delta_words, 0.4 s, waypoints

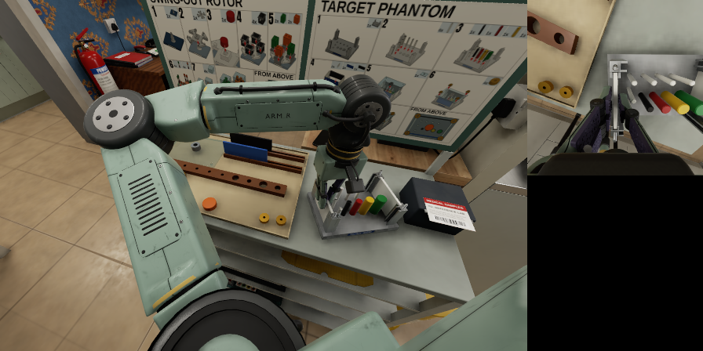R 153 402 301, 0 100 0, 99 0 13, 11. Base. Head -23 47. Camera 1346, 0 73 68, 100 0 0

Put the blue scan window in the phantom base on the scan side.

R up 13 tipaway 0 open 1 B500500500
